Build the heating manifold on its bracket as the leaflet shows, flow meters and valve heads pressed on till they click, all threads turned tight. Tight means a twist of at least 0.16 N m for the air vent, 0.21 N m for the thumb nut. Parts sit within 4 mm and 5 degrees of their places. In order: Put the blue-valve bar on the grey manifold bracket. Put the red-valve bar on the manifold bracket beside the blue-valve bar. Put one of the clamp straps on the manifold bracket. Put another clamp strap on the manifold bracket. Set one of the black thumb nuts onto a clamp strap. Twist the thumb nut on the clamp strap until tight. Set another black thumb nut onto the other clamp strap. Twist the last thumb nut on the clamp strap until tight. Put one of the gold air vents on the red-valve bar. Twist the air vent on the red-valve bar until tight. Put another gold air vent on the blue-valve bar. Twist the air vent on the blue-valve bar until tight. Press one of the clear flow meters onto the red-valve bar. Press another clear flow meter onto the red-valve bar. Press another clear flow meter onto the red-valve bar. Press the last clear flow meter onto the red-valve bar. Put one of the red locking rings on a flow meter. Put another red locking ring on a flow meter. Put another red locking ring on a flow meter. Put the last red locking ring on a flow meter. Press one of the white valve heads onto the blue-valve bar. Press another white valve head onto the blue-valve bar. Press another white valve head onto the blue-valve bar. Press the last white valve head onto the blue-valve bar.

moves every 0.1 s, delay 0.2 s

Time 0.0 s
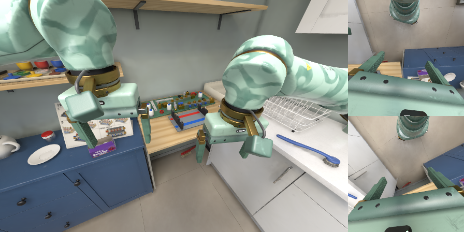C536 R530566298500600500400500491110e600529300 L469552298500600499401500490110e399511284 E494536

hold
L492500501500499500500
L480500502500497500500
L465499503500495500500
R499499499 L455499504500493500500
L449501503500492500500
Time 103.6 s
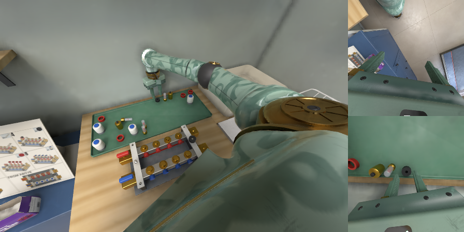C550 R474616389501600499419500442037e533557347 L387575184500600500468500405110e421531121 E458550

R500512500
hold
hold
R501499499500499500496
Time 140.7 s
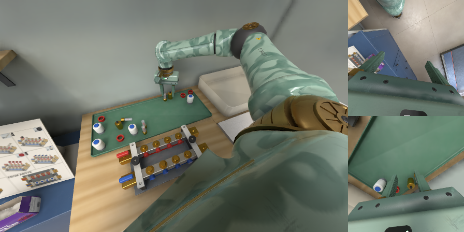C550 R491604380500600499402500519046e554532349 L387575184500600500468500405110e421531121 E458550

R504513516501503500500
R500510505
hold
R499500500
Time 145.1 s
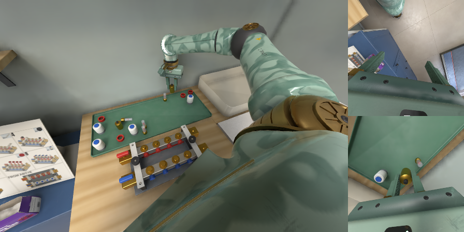C550 R496601389500600500404500529029e555532349 L387575184500600500468500405110e420531121 E458550

B493533500
B492539500
B491543499
B490546499
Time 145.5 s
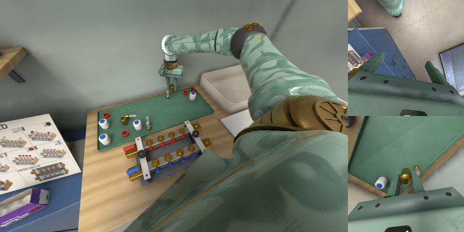C550 R496601389500600500404500529029e555532349 L387575184500600499468499405110e420531121 E458550

B490548500
B490547500
B491544500
B491540500
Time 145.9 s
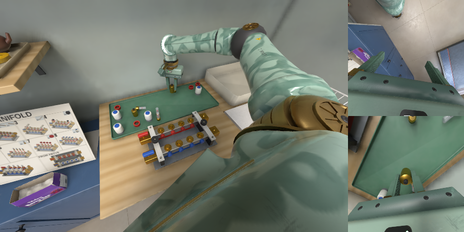C550 R496601389500600500404500529029e555532349 L387575184500600500468500405110e420531121 E458550

B492535500
B494528499
B496520500
B498512500
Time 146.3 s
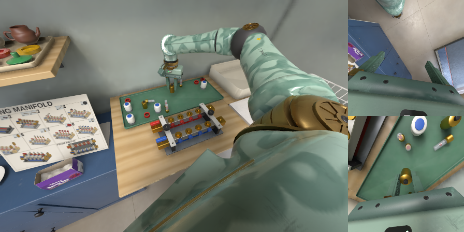C550 R496601389500600500404500529029e555532349 L387575184500600500468500405110e421531121 E458550

hold
hold
hold
hold
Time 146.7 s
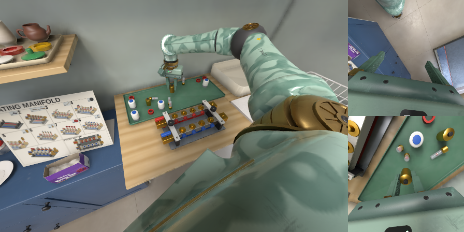C550 R496601389500600500404500529029e555532350 L387575184500600500468500405110e421531122 E458550

hold
hold
R500499500
hold
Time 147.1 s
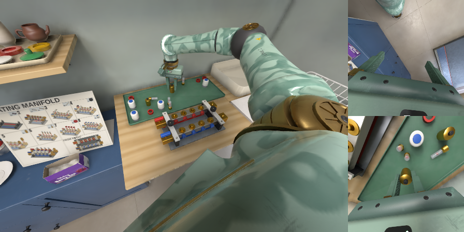C550 R496601389500600500404500529029e555532349 L387575184500600500468500405110e421531121 E458550

hold
R515498493500496500500
R531496487500491500500
R545495481499487500500
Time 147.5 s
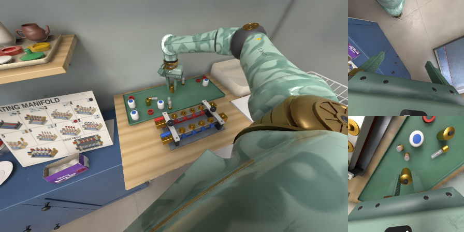C550 R496601389500600500404500529029e555532349 L387575184500600500468500405110e420531121 E458550

R550494479499485500500
R552495477499484500500
R551495478499485500500
R552495477499485500500
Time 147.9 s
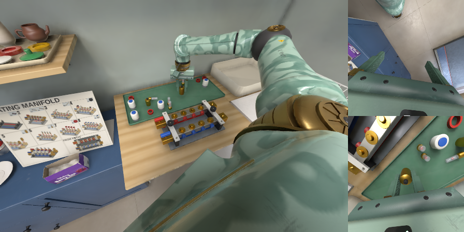C550 R512600382500600500401500512029e573533344 L387575184500600500468500405110e420531121 E458550

R553494478499484500500
R553494478499484500500
R549496479499485500500
R536504484499489500500
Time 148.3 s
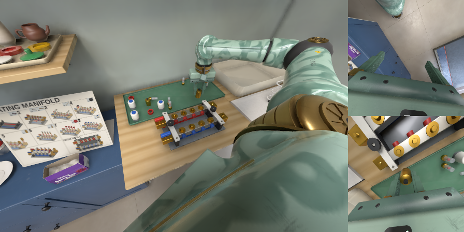C550 R533598373499600501400500490029e594537332 L387575184500600500468500405110e420531121 E458550

R522511490499493499500
R510509496
R503503499
hold
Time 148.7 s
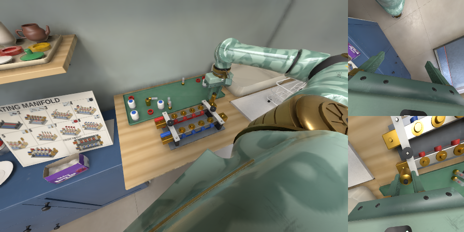C550 R549599366500600500403500474029e605541321 L387575184500600500468500405110e420531121 E458550

hold
R502502501
R504504503
R504505502
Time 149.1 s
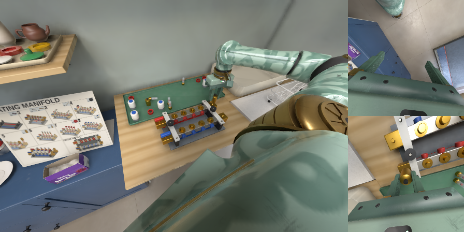C550 R550600366500600500404500473029e606541320 L387575184500600500468500405110e420531121 E458550

R502506501
R500508500
R500508500e499504499
R500505499
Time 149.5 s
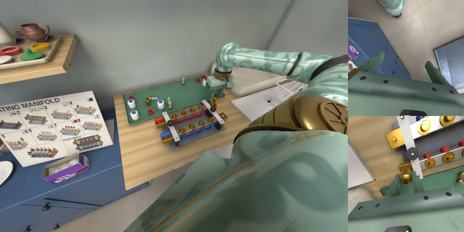C550 R551602367500600500404500473029e606541320 L387575184500600500468500405110e420531121 E458550

hold
hold
R500501500500522500500
R501501499501544500500
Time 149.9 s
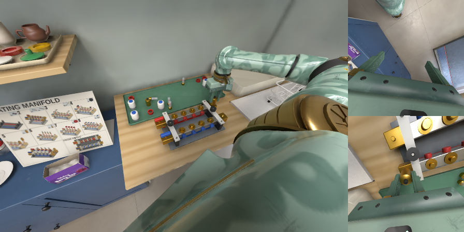C550 R551605367500600500404500473029e606542320 L387575184500600500468500405110e420531121 E458550

R501501499501554499500
R501501499501556499500
R500501499501556498500e499501500
R500501499501556498500
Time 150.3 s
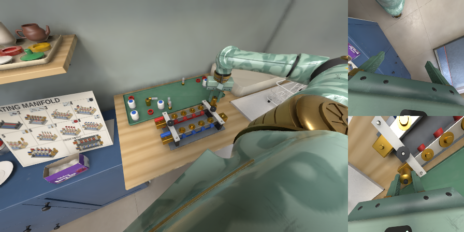C550 R551605367499600500402499522029e606541320 L387575184500600500468500405110e420531121 E458550

R500501499501556498500
R500501499501552498500
R500501499500534499500
hold
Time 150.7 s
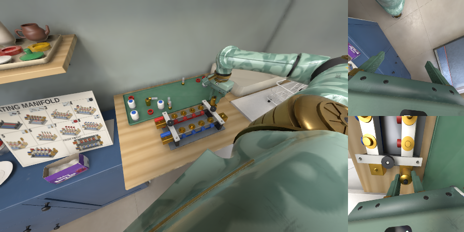C550 R551604367500600501447499585029e606541320 L387575184500600500468500405110e420531121 E458550

hold
R500501499
R500501499499500500510
R500501499499499500508
